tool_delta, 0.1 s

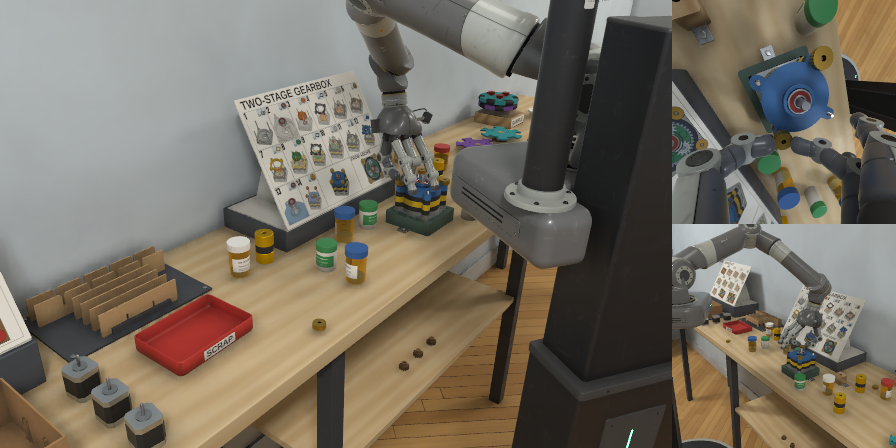R 162 537 1348, 11 97 -21, 45 -24 -86, 17, tips 0 -23 158, 30 95 176, 0 18 161, -30 95 176. Base. Camera 647, 1 44 90, 100 -1 0

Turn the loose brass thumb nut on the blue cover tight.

R500501501499486550485t500505497i500499500m500492496r500500500 B500500500
